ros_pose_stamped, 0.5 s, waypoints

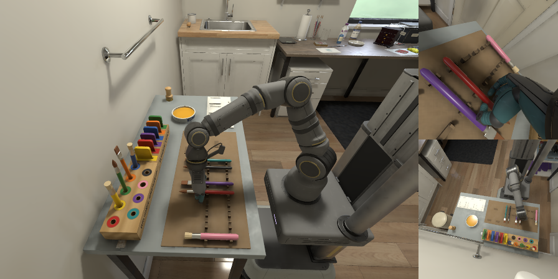R 452 88 11, 0 -28 -96, 0 96 -28, 11, tips 14 23 91, 14 56 92, 5 36 62. Base. Camera 424 461 577, 1 -75 -66, -100 -2 1
pose: {position: {x: 0.4520, y: 0.0877, z: 0.0115}, orientation: {x: 0.000, y: -0.990, z: 0.141, w: 0.000}}
gripper: {position: 0.0110}
thumb: {thumb_x: 0.0143, thumb_y: 0.0226, thumb_z: 0.0909}
index: {index_x: 0.0144, index_y: 0.0559, index_z: 0.0918}
middle: {middle_x: 0.0053, middle_y: 0.0364, middle_z: 0.0620}
base: {forward: 0.0000, left: 0.0000, turn_left: 0.000}

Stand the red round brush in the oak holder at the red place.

pose: {position: {x: 0.4514, y: 0.0872, z: 0.0061}, orientation: {x: 0.002, y: -0.991, z: 0.137, w: -0.003}}
gripper: {position: 0.0096}
thumb: {thumb_x: 0.0143, thumb_y: 0.0245, thumb_z: 0.0909}
index: {index_x: 0.0144, index_y: 0.0549, index_z: 0.0918}
middle: {middle_x: 0.0053, middle_y: 0.0364, middle_z: 0.0621}
base: {forward: -0.0002, left: 0.0010, turn_left: 0.000}
